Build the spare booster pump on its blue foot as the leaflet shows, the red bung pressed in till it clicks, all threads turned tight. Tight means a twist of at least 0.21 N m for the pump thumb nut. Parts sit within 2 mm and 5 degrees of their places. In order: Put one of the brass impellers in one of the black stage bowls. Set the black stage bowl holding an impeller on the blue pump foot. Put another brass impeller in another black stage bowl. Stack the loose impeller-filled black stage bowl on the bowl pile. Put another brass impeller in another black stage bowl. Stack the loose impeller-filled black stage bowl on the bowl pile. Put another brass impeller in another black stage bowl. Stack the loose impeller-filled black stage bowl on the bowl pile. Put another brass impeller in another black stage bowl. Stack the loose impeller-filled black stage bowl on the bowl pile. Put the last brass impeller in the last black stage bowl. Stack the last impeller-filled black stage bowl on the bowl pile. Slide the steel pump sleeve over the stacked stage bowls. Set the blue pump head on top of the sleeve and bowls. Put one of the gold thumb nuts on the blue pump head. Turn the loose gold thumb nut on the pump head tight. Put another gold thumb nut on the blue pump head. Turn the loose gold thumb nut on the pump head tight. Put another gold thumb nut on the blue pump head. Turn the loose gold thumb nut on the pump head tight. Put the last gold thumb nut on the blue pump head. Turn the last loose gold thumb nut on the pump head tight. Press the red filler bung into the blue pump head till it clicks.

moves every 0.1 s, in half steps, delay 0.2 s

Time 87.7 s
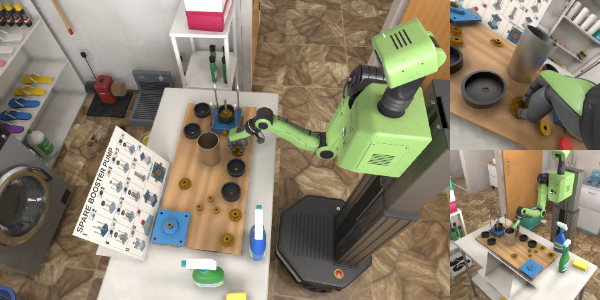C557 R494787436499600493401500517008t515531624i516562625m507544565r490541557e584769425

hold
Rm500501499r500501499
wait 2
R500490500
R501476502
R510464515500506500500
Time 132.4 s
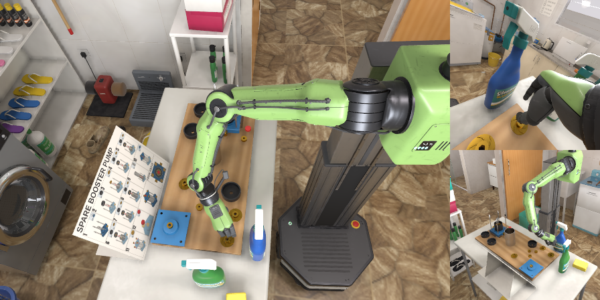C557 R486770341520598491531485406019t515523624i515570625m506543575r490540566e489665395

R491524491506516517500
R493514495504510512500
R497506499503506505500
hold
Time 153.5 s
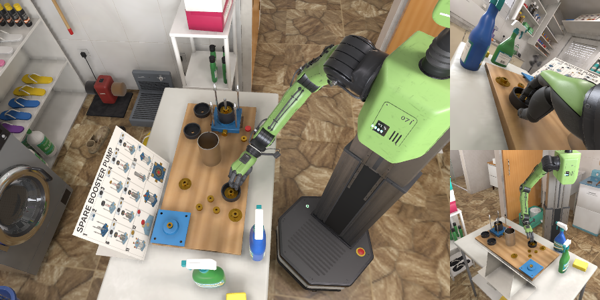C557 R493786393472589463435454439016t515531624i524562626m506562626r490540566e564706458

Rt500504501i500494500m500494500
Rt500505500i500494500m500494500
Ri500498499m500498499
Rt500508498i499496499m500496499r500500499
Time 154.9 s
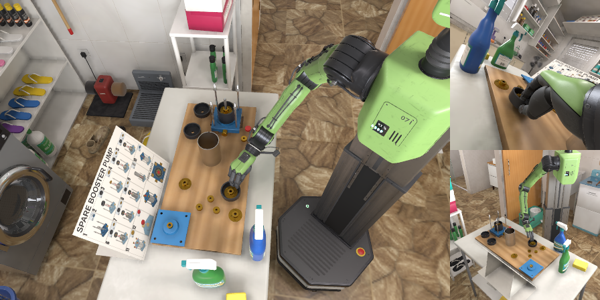C557 R492782392473589462437454437001t515539623i523555625m507555625r490540561e563705460

R466446437500506500500m499494497r500501497
R463440431498508501500
R462434430499510503500
R466430432501510502500r500501498
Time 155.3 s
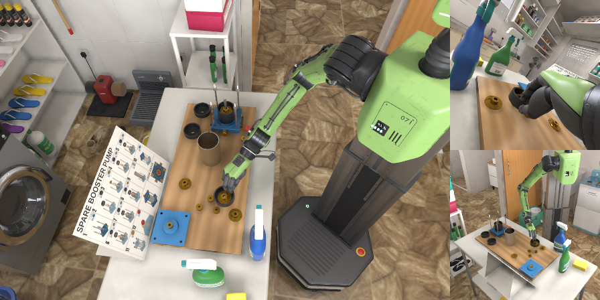C557 R486772381472589463435454439001t515539624i523555625m507555625r490541558e559704459

R470426437500512500500
R474422439498512501500
R476416445498512501500r500501499
R482412451498512501500
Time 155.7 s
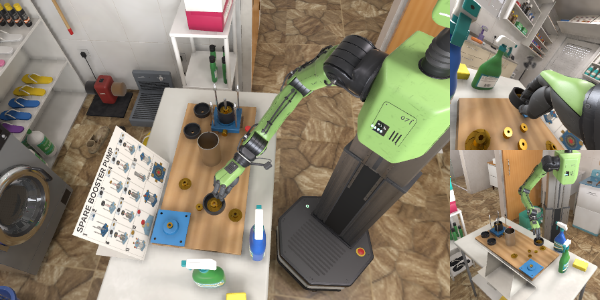C557 R478754365468588466430454445001t515539624i523555625m506555625r490542556e554709453

R487412457500512500500
R492420466501510502500
R496430475499508503500
R499448485
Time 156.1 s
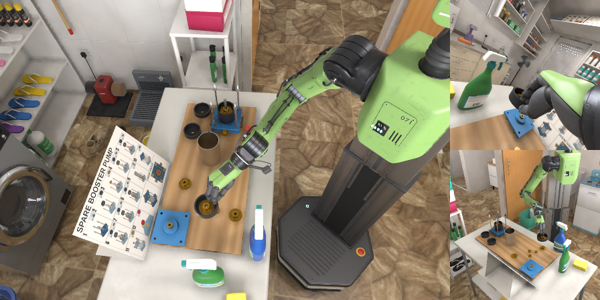C557 R475738357466589468426454451001t515539624i523555625m506555625r490543555e550712448

R500464491500504500500
R500482496t500510497i500496499
hold
hold
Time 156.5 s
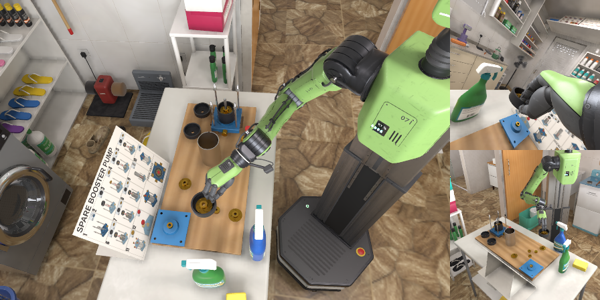C557 R475728354464588470424454454001t515539624i523554625m506554625r490543555e547713443

B500500497
B500500490
B500500480
B500500469
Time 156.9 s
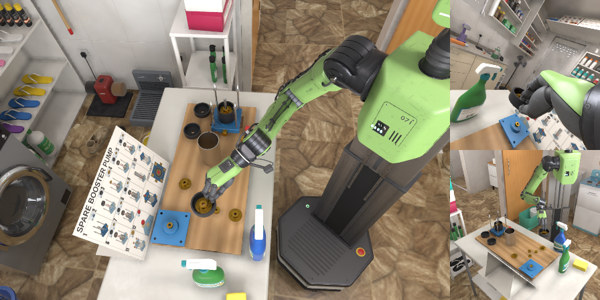C557 R475728355464588470424454454001t515539624i524555625m506555625r490543555e547713443

R499498503 B500500459
B500500450
B500500443
R501498502500500500500 B500500436
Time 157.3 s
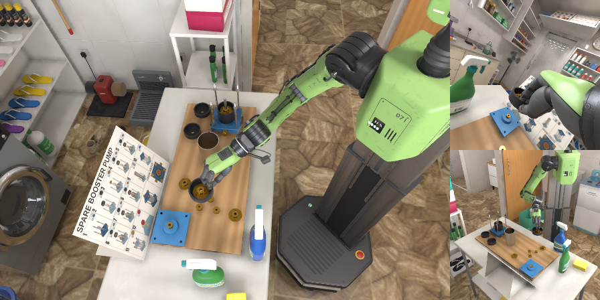C557 R473728368461588474420454462001t515539624i524555625m506555625r490543555e552713448

B500500429
B500500425
B500500422
B500500420
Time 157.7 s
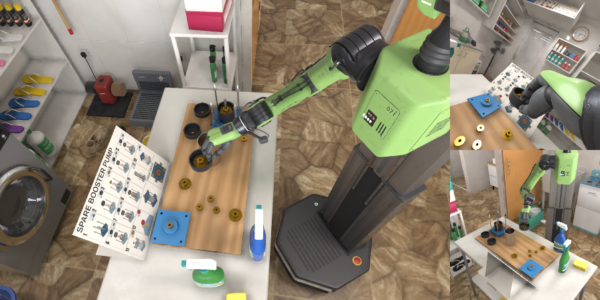C557 R473728396457588482414454479001t515539624i524555625m506554625r490543555e565713458

B500500419
B500500420
R498498501 B500500423
B500500427
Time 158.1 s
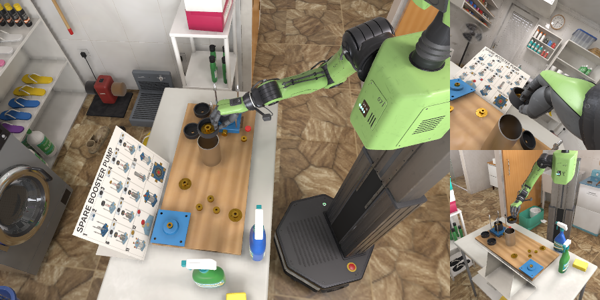C557 R479728428454588493411454500001t515539624i524555625m506554625r490543555e584713467

B500500432
R499498498 B500500438
B500500445
B500500454
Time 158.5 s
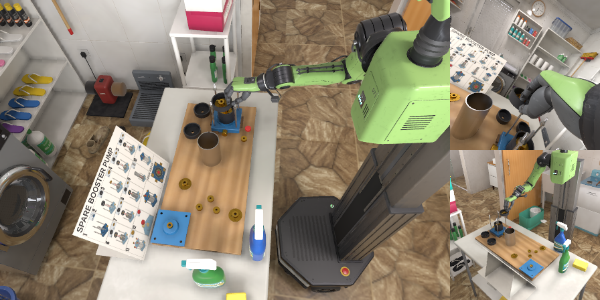C557 R492728455453588503413454519001t515539624i524555625m506554625r490543555e603713470

R498498496 B500500463
B500500474
B500500484
R496498497
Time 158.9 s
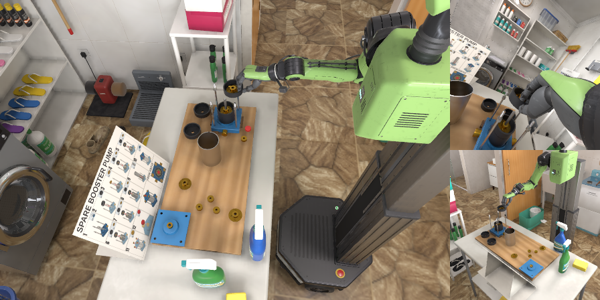C557 R502728469454588509417454530001t515539624i524555625m506554625r490543555e616713470

hold
hold
hold
hold
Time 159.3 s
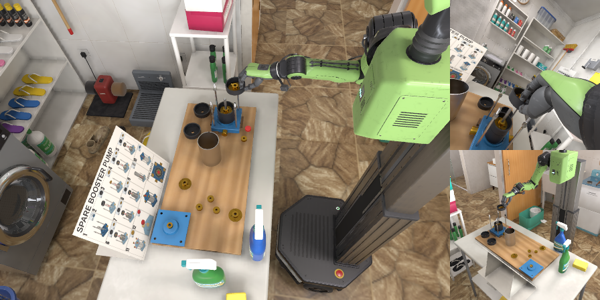C557 R503728471454588510417454531001t515539624i524555625m506555625r490543555e618713469

hold
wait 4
R495506503
R488516506
R476528510500502500500
